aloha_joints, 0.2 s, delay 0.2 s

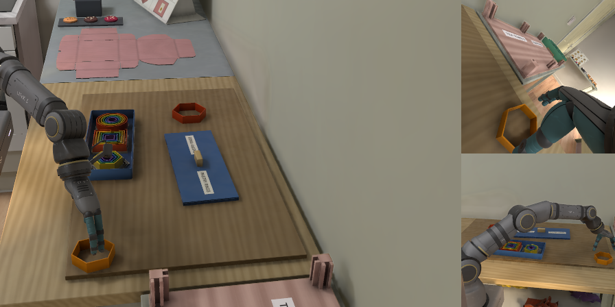R joints 49 55 -5 48 -15 44 33, 438 -522 936, 0 0 -100, 25 -97 0, 81, tips 13 -10 103, 18 89 104, 3 90 105. Torso joints 516. Base. Camera 526 -1476 1661, 16 85 -50, 99 -17 3
[0.852, 0.954, -0.092, 0.846, -0.265, 0.767, 0.568, 1.00, 0.013, -0.010, 0.103, 0.018, 0.089, 0.104, 0.003, 0.090, 0.105, 0.516, 0.000, 0.000, 0.000]

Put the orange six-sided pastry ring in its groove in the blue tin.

[0.843, 0.983, -0.106, 0.888, -0.271, 0.700, 0.593, 1.00, 0.013, -0.011, 0.103, 0.018, 0.089, 0.104, 0.003, 0.089, 0.105, 0.516, 0.000, 0.000, 0.000]
